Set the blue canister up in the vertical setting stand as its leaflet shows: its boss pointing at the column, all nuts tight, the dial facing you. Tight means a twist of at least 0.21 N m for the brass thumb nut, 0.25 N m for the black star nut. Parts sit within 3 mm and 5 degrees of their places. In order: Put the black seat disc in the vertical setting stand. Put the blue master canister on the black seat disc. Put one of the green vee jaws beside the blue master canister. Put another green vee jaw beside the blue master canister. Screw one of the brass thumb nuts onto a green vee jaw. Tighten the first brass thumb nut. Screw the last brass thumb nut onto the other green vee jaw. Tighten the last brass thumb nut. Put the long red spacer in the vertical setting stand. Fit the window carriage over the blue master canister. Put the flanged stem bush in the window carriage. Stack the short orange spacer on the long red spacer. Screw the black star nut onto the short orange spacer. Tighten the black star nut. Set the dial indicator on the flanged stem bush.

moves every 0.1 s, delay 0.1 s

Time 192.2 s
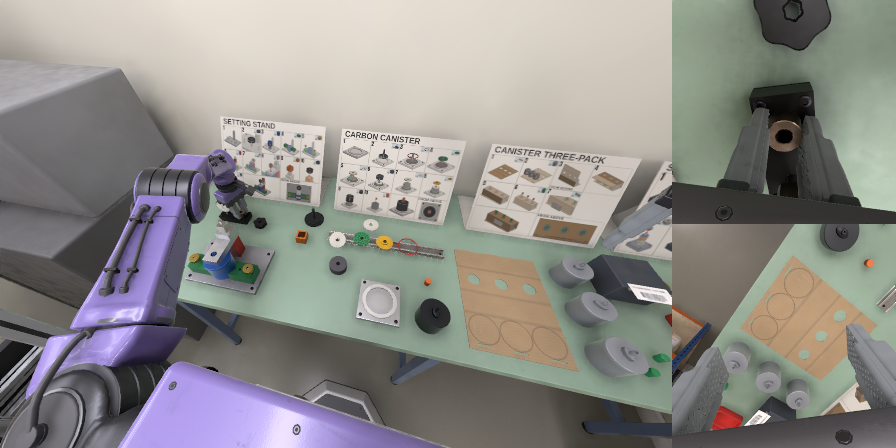C550 R599562283500600500441500581094e627545214 L411656395500600500451500413025e431566321

L500499500
L500493500
L500484500
L500467498
L499452496
L495439488499500499500
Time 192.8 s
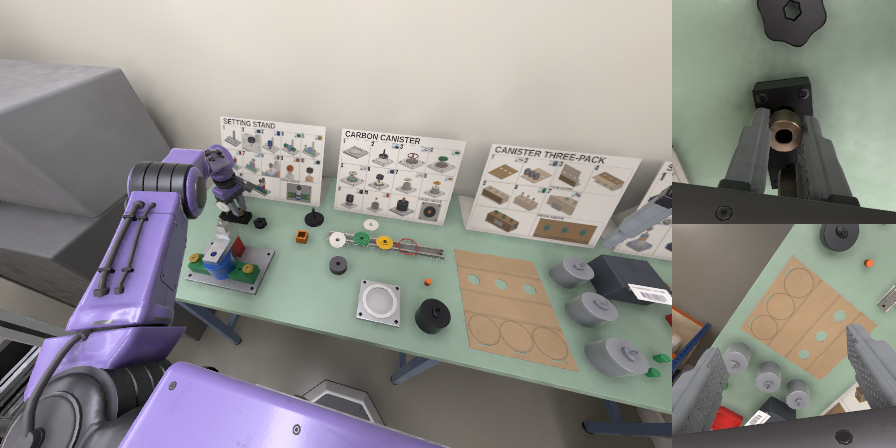C550 R599562283500600500441500581094e627545214 L411650395500600501451501413024e431563321

L490436478
L483443464498499497500
L478455451497499496500
L477467440496498495500
L480476433496499495500
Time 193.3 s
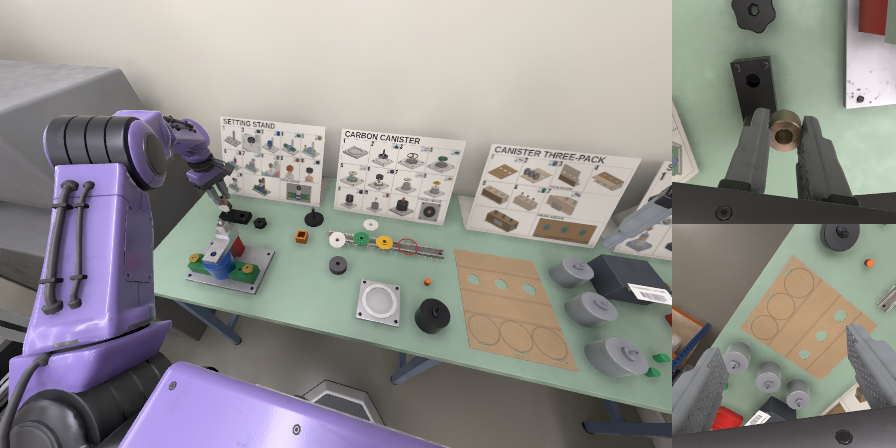C550 R599562283500600500441500581094e627545214 L406630386502600500451501413024e429541313

L489481429496498495500
L501484427496499494500
L514484427496498494500
L525486430496499494500
L530491434496498495500
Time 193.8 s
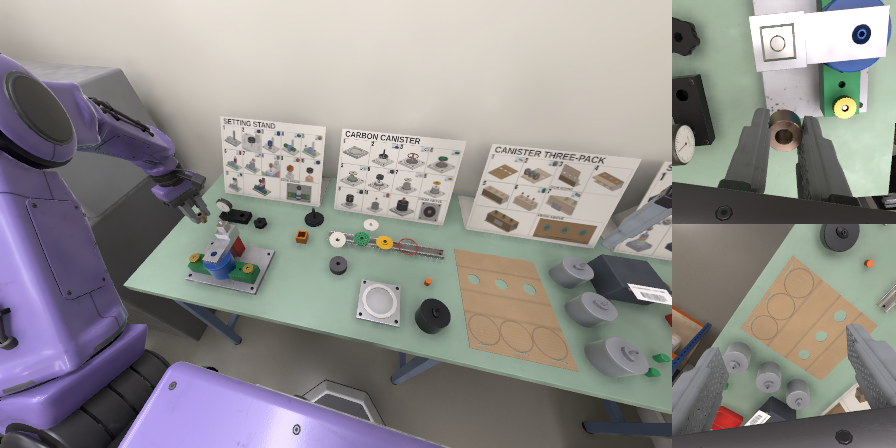C550 R599562283500600500441500581094e627545214 L404621356510599496453501411024e426522296

L530497440496499495500
L523506457
L513513476
L505513490
hold
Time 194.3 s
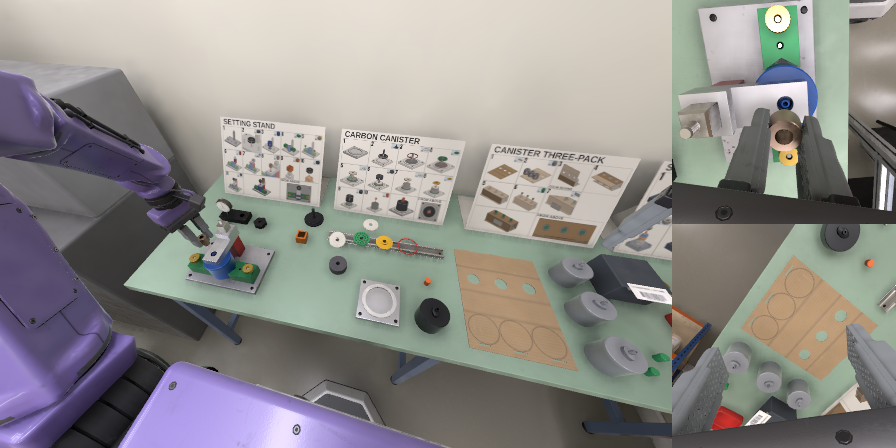C550 R599562283500600500441500581094e627545215 L413621338515599493454500411024e429512284

hold
hold
hold
hold
hold
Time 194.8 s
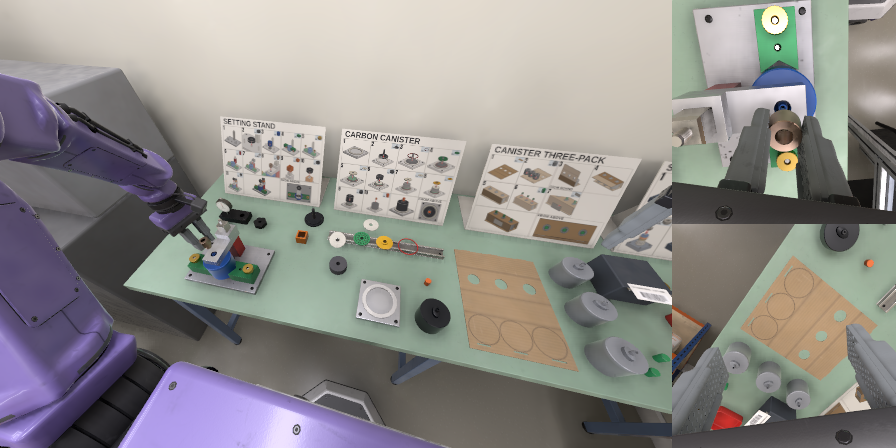C550 R599562283500600500441500581094e627545214 L413623337515599492454500411024e429513284

L500504500
L501509500
L502515499
L502519499
L501518499
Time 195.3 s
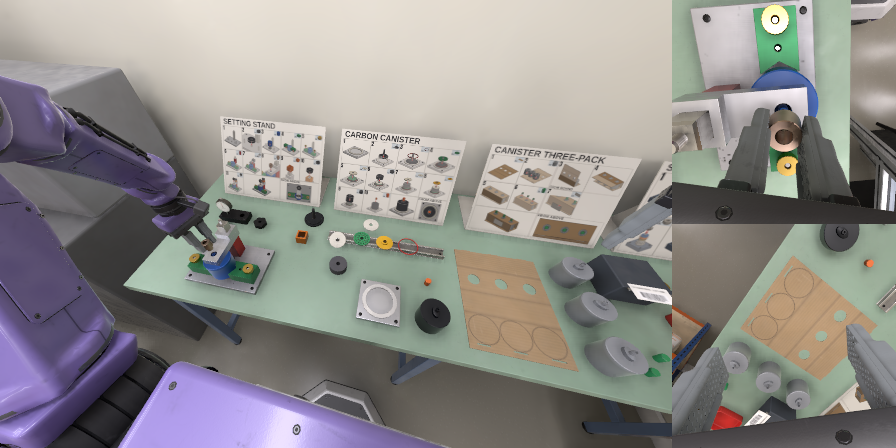C550 R599562283500600500441500581094e627545214 L414626337515599492454500411024e429513285

L500514500
L499509500
L499506500
hold
L498502501
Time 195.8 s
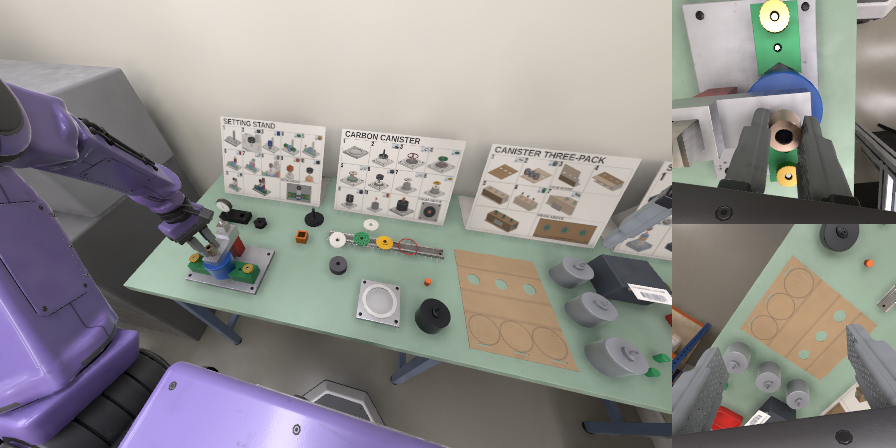C550 R599562283500600500441500581094e627545214 L414631337515599492454500411024e427515288

hold
L497501501
L498502501
L499503500
L501503500501500503500
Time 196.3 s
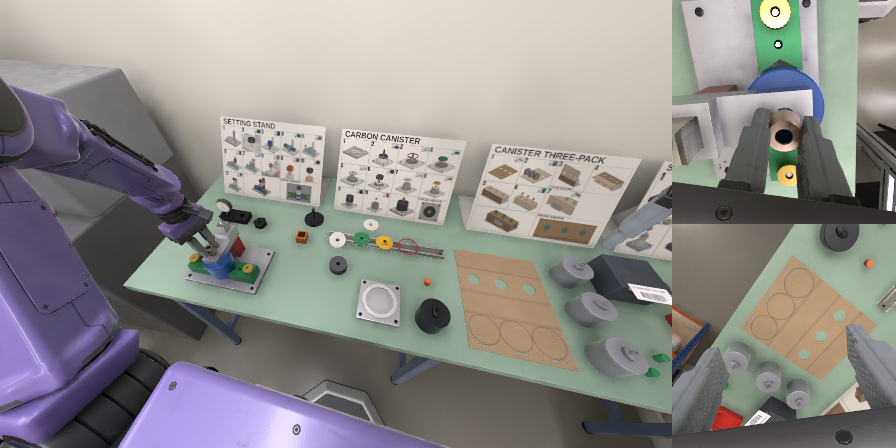C550 R599562283500600500441500581094e627545214 L413632338515599492454500411024e427516289

L502503499503500507500
L502502499505500509500
L502502499505500510500
L502502499505500509500
L502503499504500508500
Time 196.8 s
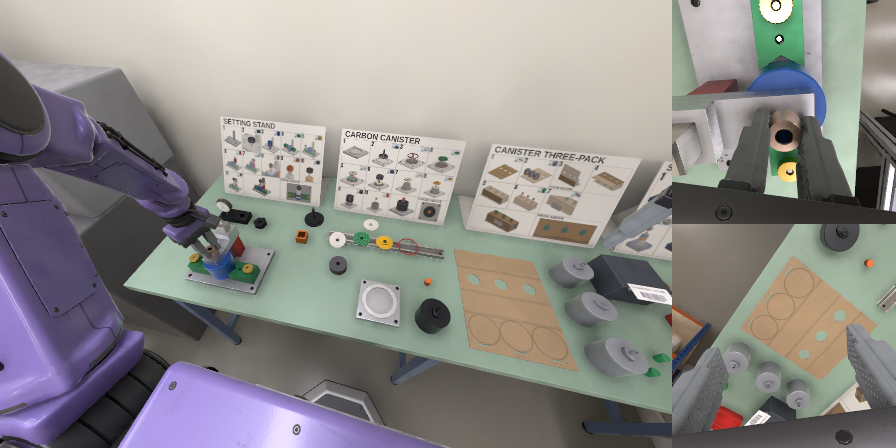C550 R599562283500600500441500581094e627545214 L413633337506600497454500411024e432515289

L501503499
hold
L500501500
hold
hold
hold
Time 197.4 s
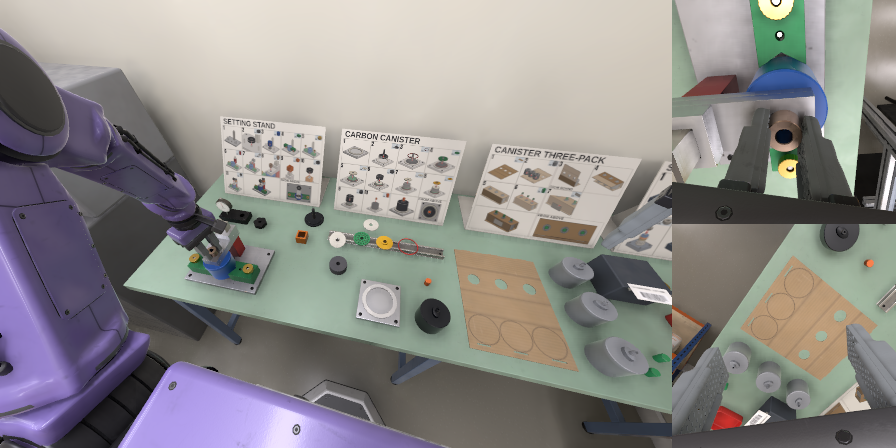C550 R599562283500600500441500581094e627545214 L414634337500600500454500411024e436514289

L500500500500500500532
hold
hold
hold
L500496500
L500490500
